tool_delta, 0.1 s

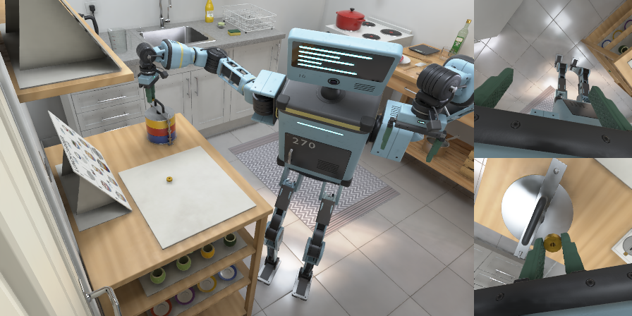R -346 747 1366, 0 100 0, -21 0 -98, 24. L 505 535 753, 0 100 0, -91 0 41, 110. Base. Camera 970, 4 62 79, 100 -6 0

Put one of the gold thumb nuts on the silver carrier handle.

R477455496501500500476 L500500500 B500500500
